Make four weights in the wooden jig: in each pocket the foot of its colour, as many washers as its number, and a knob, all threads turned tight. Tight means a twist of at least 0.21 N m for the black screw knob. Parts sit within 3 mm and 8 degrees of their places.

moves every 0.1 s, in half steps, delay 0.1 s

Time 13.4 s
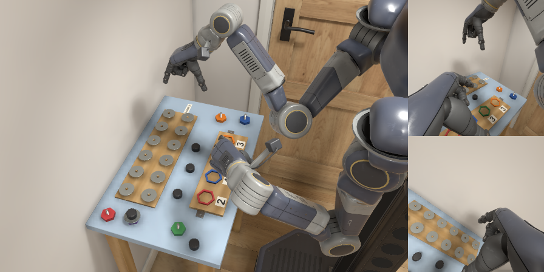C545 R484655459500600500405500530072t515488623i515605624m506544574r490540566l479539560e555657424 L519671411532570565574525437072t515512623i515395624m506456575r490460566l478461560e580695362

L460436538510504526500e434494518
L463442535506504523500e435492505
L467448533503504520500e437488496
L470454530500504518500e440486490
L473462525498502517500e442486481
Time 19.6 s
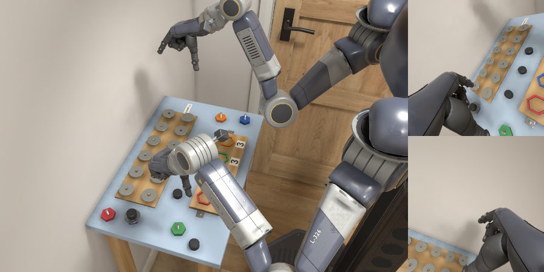C545 R479640471475597498413478543072t515488623i515605624m506544574r490540566l479539560e550661441 L478684395500600500568500426072t515512623i515395624m506456575r490460566l478461560e534661314

R505456532497506523500e498516585
R508462525499502521500e504516587
R509470519502496518500e511514590
R508482515507490513500e518512592
R507494513512486507500e524508593
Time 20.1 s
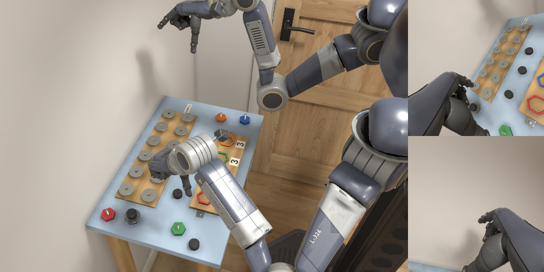C545 R479628478456590499420461546072t515488623i515605624m506544574r490540566l479539560e550665464 L478684395500600500568500426072t515512623i515395624m506456575r490460566l478461560e534661314

R507506511517482502500e530506592
R505518511520478497500e536502590
R506532515523474493500e541500587
R510544518524474488500e547498585
R515556519523474484500e552494580
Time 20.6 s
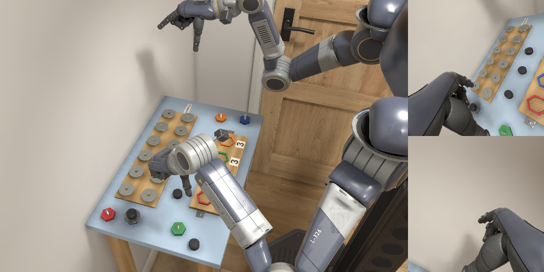C545 R480632482455589507414455523072t515488623i515605624m506544574r490540566l479539560e558666489 L478684395500600500568500426072t515512623i515395624m506456575r490460566l478461560e534661314

R520564522518474481500e558492573
R526572525513476478500e563492565
R533578525511478477500e563494559
R537580526507480476500e566494552
R541578525501482477500e566492546
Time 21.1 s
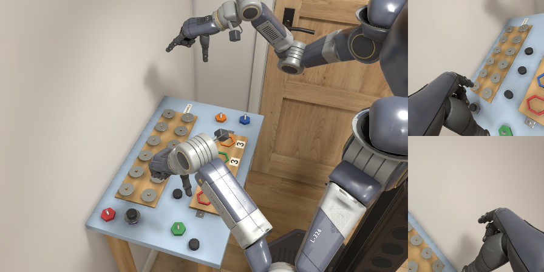C545 R486651488470595513404471495072t515488623i515605624m506544574r490540566l479539560e575665509 L478684396500600500568500426072t515512623i515395624m506456575r490460566l478461560e534661314

R546574522497484478500e565494538
R549572517495488481500e561494531
R547564516493490481500e555494524
R544556512492492483500e550494519
R542550511492494485500e544494514
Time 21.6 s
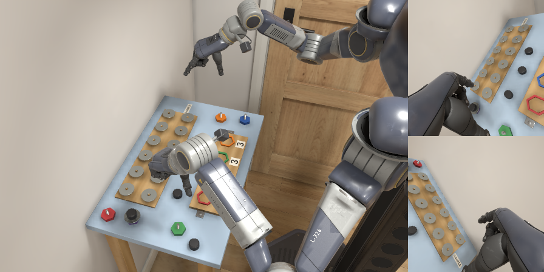C545 R499672494488599508402490482072t515488623i515605624m506544574r490540566l479539560e593663518 L478684396500600500568500426072t515512623i515395624m506456575r490460566l478461560e534661314

R539542507493494487500e538494512
R534534504493496489500e531496509
R526524504494498493500e522496505
R517514502495500495500e515496505
R510508500
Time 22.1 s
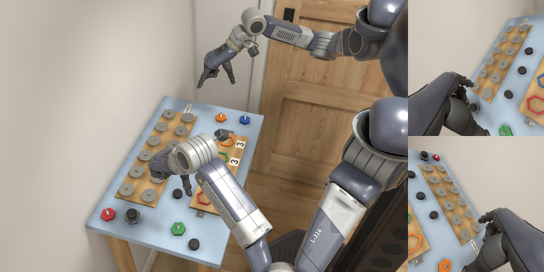C545 R509683496499600501402499478072t515488623i515605624m506544574r490540566l479539560e603662521 L478684396500600500568500426072t515512623i515395624m506456575r490460566l478461560e534661314

hold
hold
R502498500
hold
hold
R504498499
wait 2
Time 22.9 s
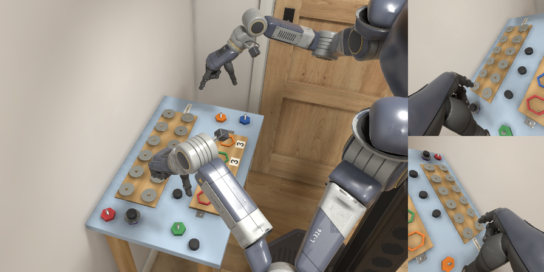C545 R510684496500600500402500479072t515488623i515605624m506544574r490540566l479539560e604662521 L478684396500600500568500426072t515512623i515395624m506456575r490460566l478461560e534661314

R502498500
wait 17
R504502499t500506502i500488502 L498500500500496500500t500494502i500512502
R506504501t500512502i500483502 L494504499500492500500t500488502i500517502
R513512501500502500500t500511501i500484501 L484510500500488500500t500489501i500516501
R519520502500504500500t500511500i500489500 L471514501500486500500t500489500i500511500
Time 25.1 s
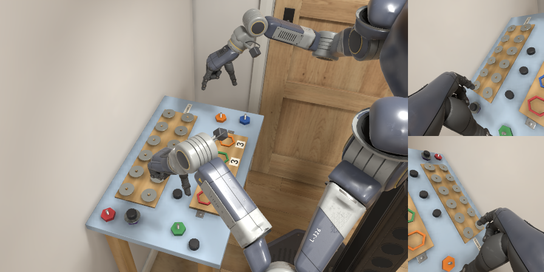C545 R510684496500600500402500479062t515493624i515595626m506544574r490540566l479539560e605663521 L477684396500600500570500428062t515507624i515405626m506456575r490460566l478461560e534661315

R523526503500504500500t500509499i500489500 L459520499499484502500t500491499i500511500
R528530506500504500500t500510500i500488500 L451524499500484502500t500490500i500512500
R530534505500504500500t500512500i500489500 L447526500500486500500t500488500i500511500
R530534505500504500500t500512500i500488500 L447526502500486500500t500488500i500512500
R530536503500504500500t500510500i500488500 L447526502500484502500t500490500i500512500e480494521
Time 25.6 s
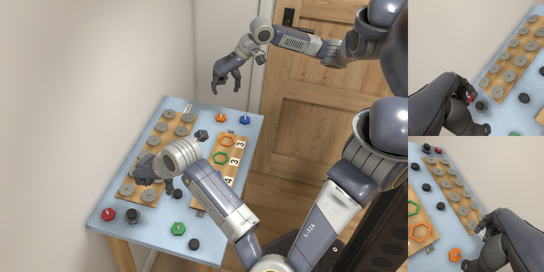C545 R517692497500600500402500482036t515509625i515577626m506544574r490540566l479539560e613669516 L466691396501600500579499439036t515491625i515423626m506456575r490460566l478461560e530662319

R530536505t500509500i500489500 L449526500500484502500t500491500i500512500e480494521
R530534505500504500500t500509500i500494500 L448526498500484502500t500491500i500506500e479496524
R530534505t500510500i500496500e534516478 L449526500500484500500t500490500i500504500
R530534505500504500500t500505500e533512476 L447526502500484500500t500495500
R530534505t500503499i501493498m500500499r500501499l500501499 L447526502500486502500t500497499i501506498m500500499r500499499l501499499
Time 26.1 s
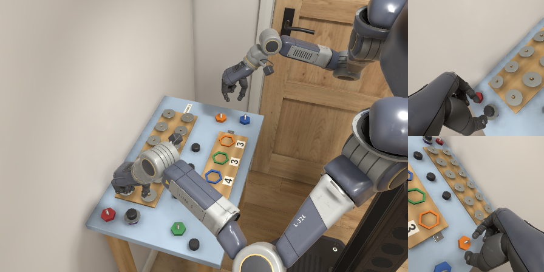C545 R524702499500600500401500486015t515524625i515564626m506544574r490540566l479539560e624675509 L450698396501600500587499451014t515476625i515437626m506456575r490460566l478461560e525661326

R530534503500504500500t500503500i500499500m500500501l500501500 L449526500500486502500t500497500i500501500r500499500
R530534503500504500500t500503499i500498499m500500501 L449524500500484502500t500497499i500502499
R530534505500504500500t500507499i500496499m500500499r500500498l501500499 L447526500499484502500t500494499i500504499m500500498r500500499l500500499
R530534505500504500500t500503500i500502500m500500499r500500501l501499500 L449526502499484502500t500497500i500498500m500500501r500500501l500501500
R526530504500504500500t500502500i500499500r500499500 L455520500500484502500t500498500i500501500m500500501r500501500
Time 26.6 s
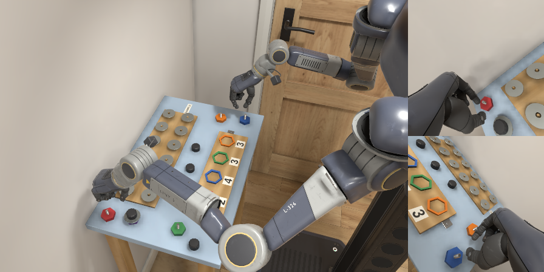C545 R532712500500600500401500490006t515530624i516559625m506544574r490541565l478540559e633679500 L435706397500600500594500465007t515470624i516441625m506456573r490459566l479460559e519659335

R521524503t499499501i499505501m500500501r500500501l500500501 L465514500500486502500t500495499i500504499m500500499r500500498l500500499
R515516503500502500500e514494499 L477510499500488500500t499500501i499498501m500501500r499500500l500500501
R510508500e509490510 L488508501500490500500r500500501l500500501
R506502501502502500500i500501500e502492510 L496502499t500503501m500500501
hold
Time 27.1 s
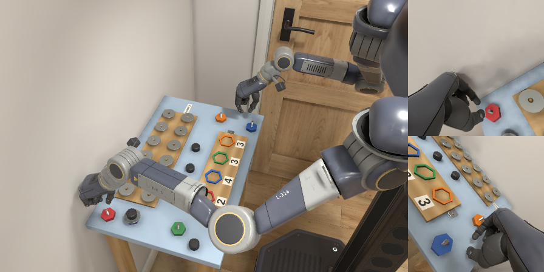C545 R537718501500600500400500492007t515531625i515562625m506544574r490540566l479539560e639678497 L426710397501600500597499477004t515467624i516440625m506457574r490460565l479461559e515656343

L501498498
hold
R504500491 L501504498
R519500459500502500500e522470525 L501528496
R534498428500504500500e540436554 L501550496
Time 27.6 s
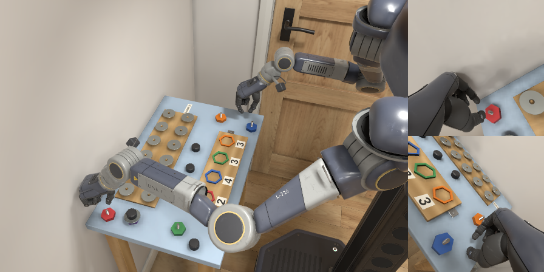C545 R537718501500600500400500493007t515531625i516562625m506544574r490540566l479539560e639678497 L426711397500600500597500477006t515469624i515439626m506456574r490460566l479461560e515656344

R530498444e524450542 L501538498
R513500476e506482515
hold
hold
hold
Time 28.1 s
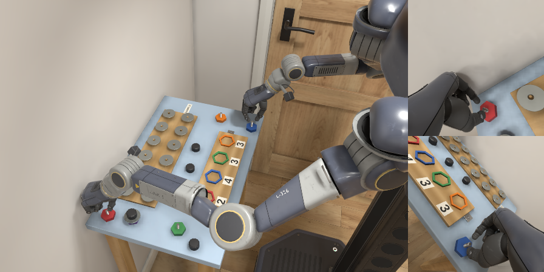C545 R542718490500600500400500495007t514531625i516562625m506544574r490540566l479539560e645669504 L426718397500600500597500477006t515469624i515439626m506456574r490460566l479461560e516659346

R502498500 L501498498
R502506500 L501506498
R502522500e494490516 L501520498
R500530500e491482525 L504528499
R500522500e492484520 L504522499
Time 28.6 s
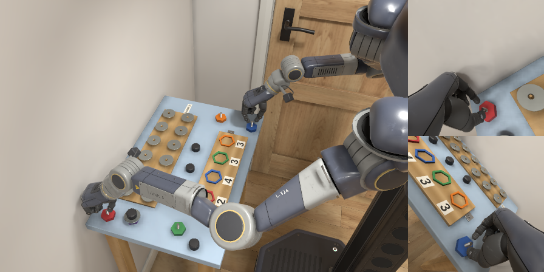C545 R542720490500600500400500495007t514531625i516562625m506544574r490540566l479539560e645668505 L425720396500600500597500477006t515469624i515439626m506456574r490460566l479461560e516659346

R502512500e495492512 L502512500
hold
hold
hold
hold
L502500500
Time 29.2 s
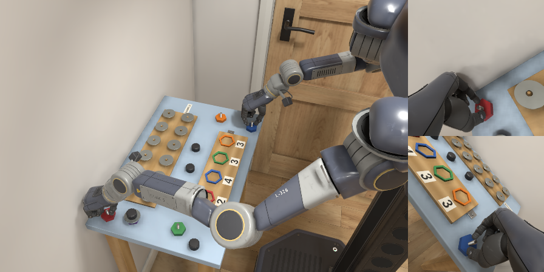C545 R542724490500600500400500494007t514531625i516562625m506544574r490540566l479539560e644666508 L426724396500600500597500477006t515469624i515439626m506456574r490460566l479461560e516660347

Rt500504500i500498501 Lt500496500i501505500
R501500498t500506500i500496501e496496507 L504498499t500494500i501506500
Ri500495500e493490512 L504498499i501507500
Rt501506500i501493500 Lt500495500i501507500
Rt500505500i501493500 Lt500499500i500504500
Rt500502500i500495500 Lt500495498i501506497r500500499l500500499
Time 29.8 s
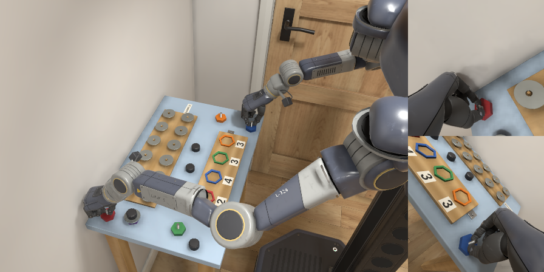C545 R542724490500600500400500494000t515537625i516557627m506544574r490540566l479539560e644664510 L426724397500600500597500477000t515464625i516444627m506456574r490460566l479461560e516660347

Rt501505498i501494497m500500499l500500499 Lt501491497i502510496m500500497r500500497l501500497
Rt501510496i501491496m500500497r500500497l500500497 Lt501489496i502510496
Rt502512495i502490495l501500497 L502496500t501488496m500500497r500500497
R502488500t501512496i502489496m500500497r500500497e495492512 L502486500m500500497r500500497l501500497
R501476498i502488496m500500497r500500497l501501498e493480522 L504476499t501490497i501511496m500500497
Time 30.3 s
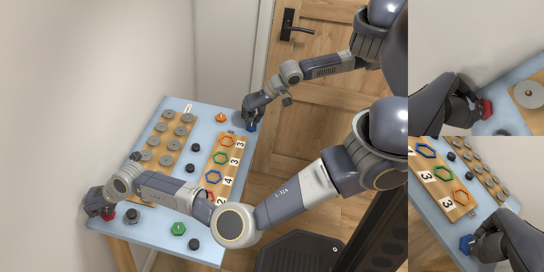C545 R542724490500600500400500494000t515538624i516556626m506544572r490540563l479539557e644664510 L426724397500600500597500477000t515463624i517445626m506456571r490460563l479461557e516660347

R499466494500498500500m500500497l500500498e485470532 L508466500500504500500m500500497r500500497
R495458489500494500500m500500497r500500497l500500498e479462540 L516458500500510500500m500500497r500500497l500500498
R486456477498490500500m500500497r500500497l500500498e467474535 L536456504500516502500e509498461
R477456462498488500500e457494525 L556456509500520502500m500500497r499499497l500499498
R467460446500488502500m500500497r500501497l500501498e443512518 L577464515502522500500
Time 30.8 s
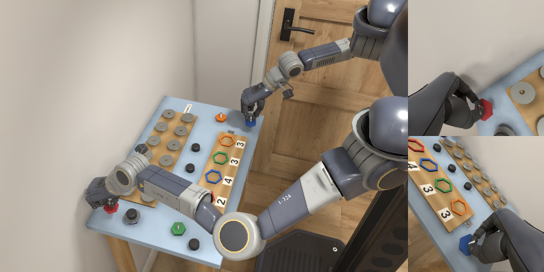C545 R539714487500600500401500489000t515538624i516555626m506544567r490540559l479540554e639657518 L431714398499600500595501468000t515463624i516445626m506456567r491460559l479461553e517659341

R460470435500488502500e428528509 L594470517502524500500m500500497l500499499
R457482432500488502500e425544495 L601482517500524500500
R457494432500488502500m500501498r499501499l500501498e423544487 L601494519500522500500m500499498r500499499l500499499
R457498432500488500500 L601500519501522498500
R457500432500488500500 L601500519501522498500
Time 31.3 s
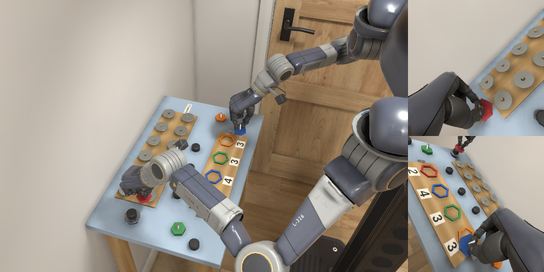C545 R528708469499600500403499477000t515538624i516555626m506545564r490541557l478541552e621665519 L457708403498600501586502449000t515463624i516445626m506455563r490459557l478459552e528666328

R457500432499488502500t502511497m500500499r500501499 L603500519500522500500r500499499l500499499
R457498432499488502500 L604502521500524500500e542522480
R459498432500488502500 L601508519500524500500e541518482
R458500434500488502500 L599518518500522500500e544522485
R463502441499488502500 L588532516500522500500
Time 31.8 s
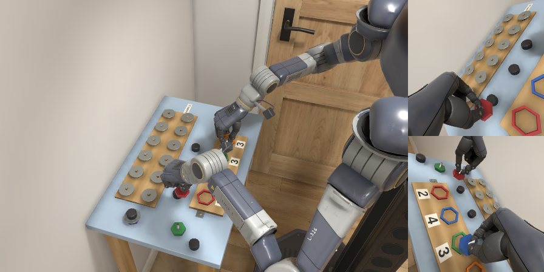C545 R515708450499600499406499466000t515538625i516555626m506545563r490542556l478541551e599670514 L484710408498600502573503431000t515463624i516445626m506455563r490458556l478458551e541674323

R470502452499490502500 L574542515502522500500
R480506468500490502500 L550534511502520500500
R490508482500492502500 L530520505500516498500
R496506493499496502500 L515510503
hold
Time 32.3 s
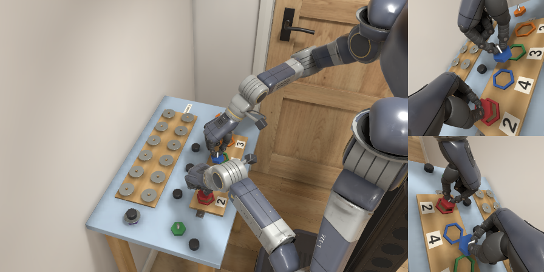C545 R508710441498600499409498458000t515538625i516555626m506545563r490542556l478541551e586671510 L499718411498600502560503420000t515463624i516445626m506455563r490458556l478458551e550677320

L502498500
hold
hold
hold
L502500500502504501500
L504502499502508501500
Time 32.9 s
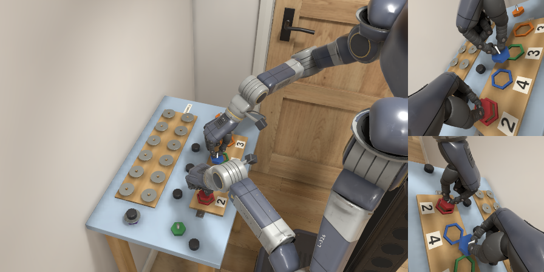C545 R508710441497600499409497458000t515538625i516555626m506545563r490542556l478541551e587671509 L499718411499600502560502420000t515463624i516445626m506455563r490458556l478458551e550677320

L501506498
L502508500500502500500
L502508500
L502506500
L502504500
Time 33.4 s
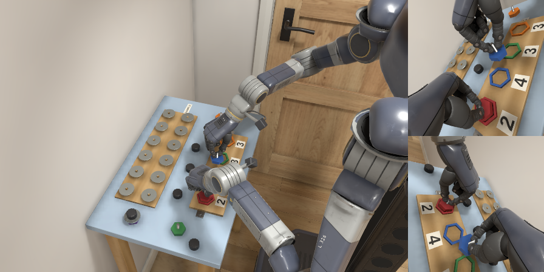C545 R508710441497600499409497458000t515538625i516555626m506545563r490542556l478541551e587671509 L499720411498600503557504418000t515463624i516445626m506455563r490458556l478458551e550677319

L502504500
hold
L502500500
hold
hold
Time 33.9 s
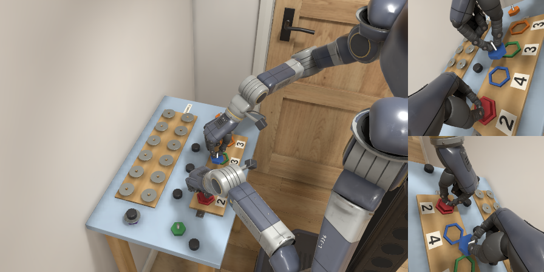C545 R508710441497600499409497458000t515538625i516555626m506545563r490542556l478541551e587671509 L499721411498600503557504418000t515463624i516445626m506455563r490458556l478458551e551677319

hold
hold
L504498499
hold
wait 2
Lt501495498i501505498
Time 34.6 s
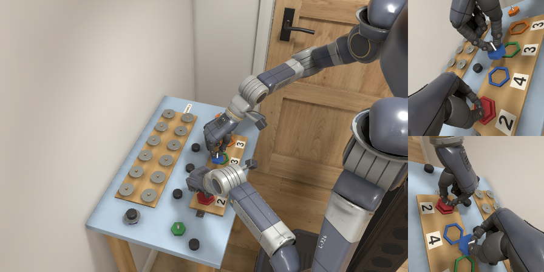C545 R508710441497600499409497458000t515538625i516555626m506545563r490542556l478541551e587671509 L499721411498600503557504418000t515463624i516445626m506455563r490458556l478458551e551677319

Lt500499500i500501500
Lt500502500i500498500
Lt500503500i500497500
Lt500504500i499496500
Lt500505500i499493500m500500502r500501502l500501501
Lt500502500i499495500m500499504r500501506l501503503
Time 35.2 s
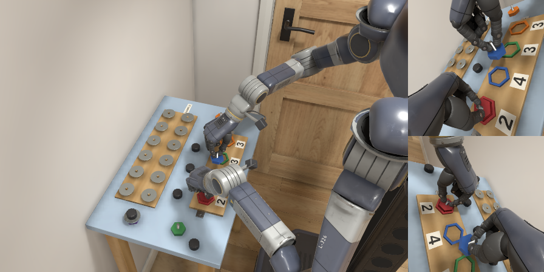C545 R508710441497600499409497458000t515538625i516555626m506545563r490542556l478541551e587671509 L499721411498600503557504418003t515467624i516442626m506455563r490458556l478458551e551677319

Lt500501500m500501504r500501505l501502505
Lm500502507
Lr500500502l500500502
L502492501m500499504r500500502l500500503
R501500498 L502480501m500500502
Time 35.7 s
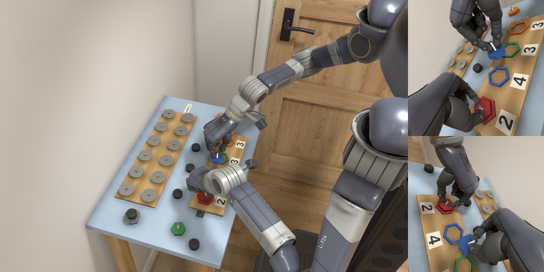C545 R508710441497600499409497458000t515538625i516555626m506545563r490542556l478541551e587671509 L499721411498600503557504418007t515469624i515437626m506457571r490459562l479461556e551677319

R501502494 L501470498m500500502r500500502l500500503
R500506490 L498462492500496500500m500500502r500500502
R499508486 L490458482500492500500m500500502r500500502
R498510484 L479458470498492499500r500500502l501500501
R496512482 L467466456498490499500
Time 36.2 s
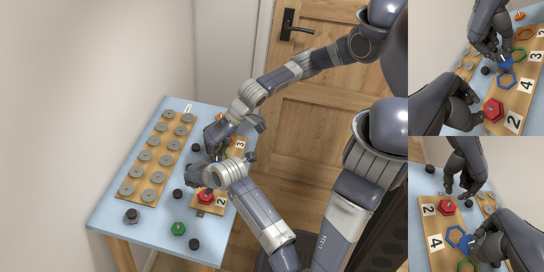C545 R508712438498600499409497458000t515538625i516555626m506545563r490542556l478541551e586672508 L497711408498600503560503420007t515469624i515437626m507456574r490459565l478461559e549676318

R495514481 L458484444498490499500e498476474
R495514481 L454504435498490499500e508480473
R495514481 L451520433500490500500e513488478
R498512482 L457530440500490500500
R497510486 L463536449498490499500
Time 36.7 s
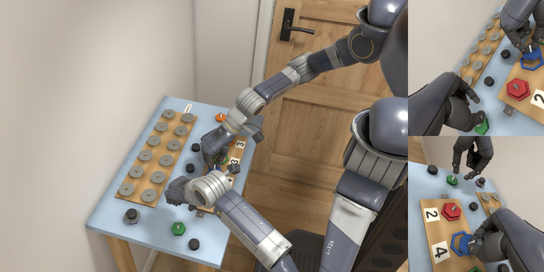C545 R506716433498600499409497458000t515538625i516555626m506545563r490542556l478541551e583674504 L485711392499600502567502426007t515469624i515437626m507456574r490459566l479461560e550671312

R498506490 L473532463498490499500
R501504494 L485522479498492500500
L493510489
hold
hold
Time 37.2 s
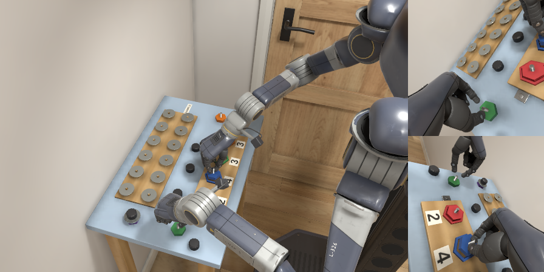C545 R505718431497600499409497458000t515538625i516555626m506545563r490542556l478541551e582675502 L479718385500600500572500430007t515469624i515437626m507456574r490459566l479461560e552671311

hold
R502500501502502500500 L502504501500498500500
R502502501503504497500e491496498 L502510501
R504504501501504498500e494496499 L502512501
R502506501 L502512500
R502508501 L502512500
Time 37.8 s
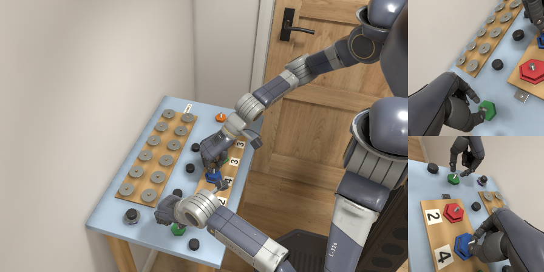C545 R506719431499600500408499460000t515538625i516555626m506545563r490542556l478541551e581674502 L479720385500600500572500431007t515469624i515437626m507456574r490459566l479461560e553672311

R502508501 L502512501
R502506500 L502512501
R502502500 L502510501
hold
L502500500
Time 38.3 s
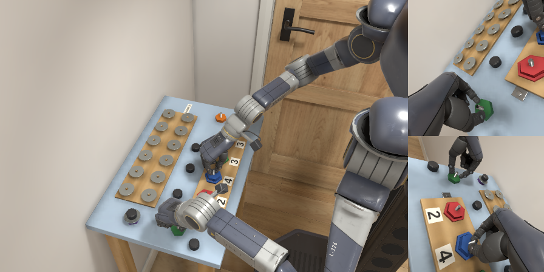C545 R506720431499600500408499460000t515538625i516556626m506545563r490542556l478541551e581675502 L479723385500600500572500431007t515469624i515437626m507456574r490459566l479461560e554673312

L502500500
hold
Rt501508497i501491497 Lt500496500i501506500
Rt500503499i500497499 Lt500495500i501507500
Rt500499500i500501500 Li501507500
Rt500498500i500502500 Lt500496500i501507499
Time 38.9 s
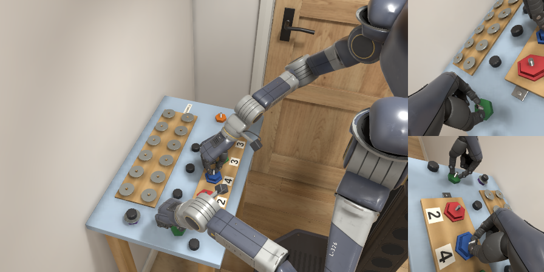C545 R506720431499600500408499460000t514538624i516556626m506545563r490542556l478541551e581675502 L479724385500600500572500431002t515466624i516441626m507456574r490459566l479461560e554673312

Rt501496500i500503500 Lt500496500i501506499
Rt501496500i500504500 Lt500498499i500504499
R502500501t500495500i499506499m500498503r500500503l500499504 Lt501493497i501507497m500500498r500500498l500500499
Ri499504499m500499504r500499504l500499503 Lt502490496i502511496m500500497r500500497l500500497
Rt500498500m500499508r500498507l501498506 Li502510496
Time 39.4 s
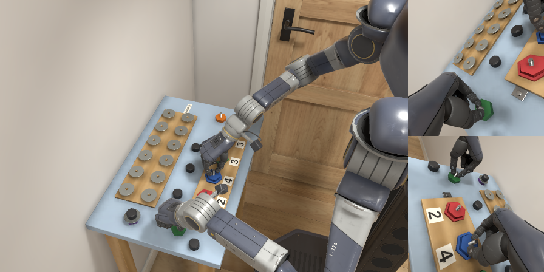C545 R506720431499600500408499460004t515533625i516561626m506545564r490542556l478541551e581675502 L479724385500600500572500431000t515464624i516446626m507456574r490459566l479461560e554673312

Rr500499504l500499503 Lt501490497m500500497r500500497
R502496500i500499500m500500503r500500504 L502496501m500500497r500500497l501499498
R502488500m500500502r500500502l500500502 L502486501m500500497l501499498
R502476501m500500502r500500502 L502474501m500500497r500500497l501499498
R502464508r500500502 L505464505m500500497l500500498
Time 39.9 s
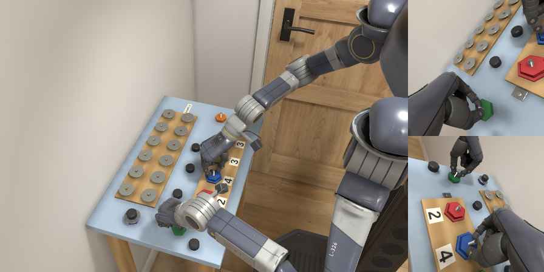C545 R506719431499600500408499460007t515531625i515563625m507543571r490541564l478539557e581675502 L479723385500600500572500431000t515464624i517446625m507456569r490459561l479460556e554673312

R504460518500502500500m500500502r500500502l501500502 L510458514500504500500m500500497r500500497l500500498
R506458535500504500500m500500502 L518456533500508500500e475486498
R507460556r500499501 L527456551500510502500t502490497m500500497r499499498l500500498e468488505
R510476578500502500500 L536464572500510502500
R512492592500504498500e553480543 L543474586500510500500
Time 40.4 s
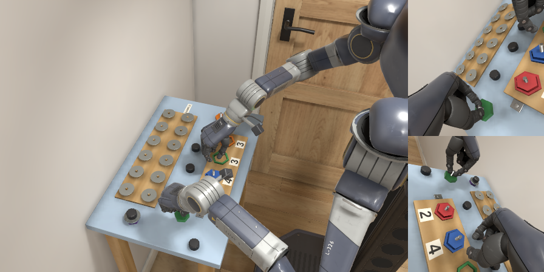C545 R506709439499600500408499462007t515531625i515562625m507543574r490541566l479539559e583671507 L483712391500600500569501427000t515464624i517446625m507456565r490459558l479460553e549670312

R511500598500504498500e555478542 L548484591502512500500m500499499r500499499l500499499
R511500600500504500500e556480536 L548494591502512501500
R513500598500504500500e556480530 L546500590500510502500
R512498596 L546498588500510500500
R510498596500504500500 L546498588502510500500
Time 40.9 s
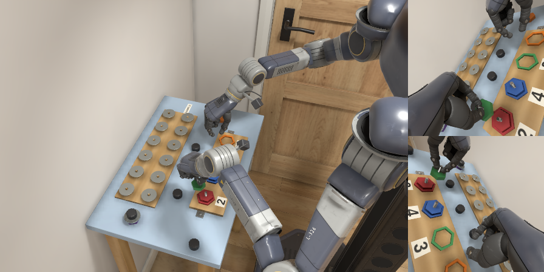C545 R509708465499600500406499465007t515531625i515562625m507543574r490540566l479539559e599666517 L494708416499600501561501421000t515464624i517446625m507455563r490458556l478459551e539673323

R510500596 L546502590502510501500
R511508598501504498500 L545508588500510502500e466502566
R512518594501504498500 L545516586500510500500e470500565
R511530582500504500500 L538530575502510501500e485506557
R509540566 L533540560502510501500
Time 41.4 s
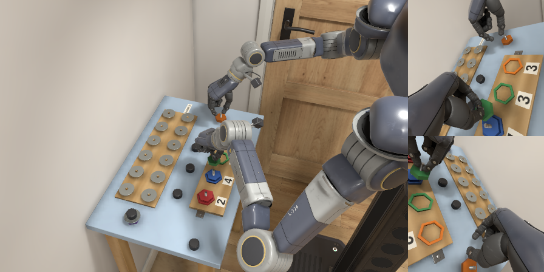C545 R512710492500600500405500468007t515531625i515562625m507543574r490540566l479539559e611662522 L507710441499600501553501415000t515464624i517446625m507455563r490458556l478459551e530674341

R506534542500502500500 L524532540502510501500
R503518522502502500500 L513518522
R502506508502502500500 L506508507502504500500
hold
hold
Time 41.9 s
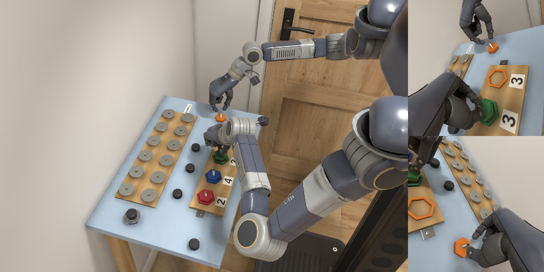C545 R513718503500600500404500470007t515531625i515562625m507543574r490540566l479539559e615663521 L512718452499600502547503412000t515464624i517446625m507455563r490458556l478459551e530676349

R501498498
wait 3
R499498496 L501498496
hold
hold
L501500498
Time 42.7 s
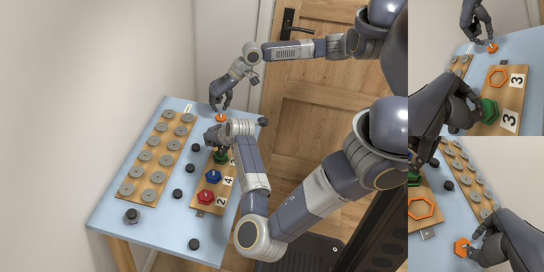C545 R513718503500600500404500471007t515531625i515562625m507543574r490540566l479539559e614663521 L512717451499600503546503412000t515464624i517446625m507455563r490458556l478459551e530676348

hold
R503502497 L501500498500494502500
R503506497 L501502498501484504500
R503510497 L502504500503484503500
R503512497 L502506500
R503512497e500500500 L500508498
